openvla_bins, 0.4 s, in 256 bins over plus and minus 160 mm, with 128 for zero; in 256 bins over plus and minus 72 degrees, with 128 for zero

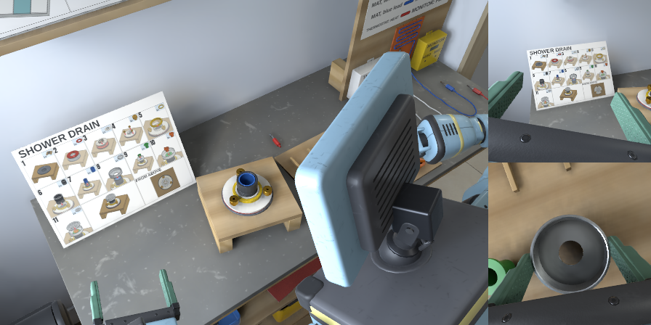R 358 34 1302, -16 36 92, 90 -34 28, 91. L -203 217 779, -36 -66 66, 90 -6 43, 110. Base. Camera 1910, -1 -65 -76

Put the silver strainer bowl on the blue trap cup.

95 98 80 127 121 119 188 128 128 128 128 128 128 255 128 128 128
